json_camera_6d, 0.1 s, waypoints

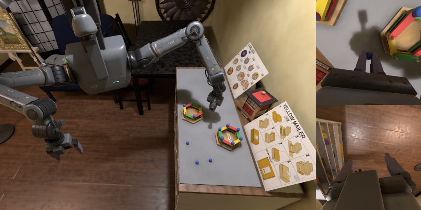R -418 230 801, 4 66 75, -96 24 -16, 94. L 383 25 1192, 5 67 75, -83 -39 40, 17. Base. Camera 1011, -4 -66 -75
{"right": {"position": [-0.418, 0.230, 0.801], "rotation": [0.285, 0.709, -0.646, -0.958, 0.239, -0.159], "gripper": 0.094}, "left": {"position": [0.383, 0.025, 1.192], "rotation": [-0.551, 0.639, -0.537, -0.833, -0.386, 0.396], "gripper": 0.017}, "base": [0.000, 0.000, 0.000]}

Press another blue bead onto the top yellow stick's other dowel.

{"right": {"position": [-0.418, 0.230, 0.801], "rotation": [0.285, 0.709, -0.646, -0.958, 0.239, -0.160], "gripper": 0.094}, "left": {"position": [0.334, 0.023, 1.182], "rotation": [-0.541, 0.644, -0.540, -0.840, -0.381, 0.387], "gripper": 0.000}, "base": [0.000, 0.000, 0.000]}
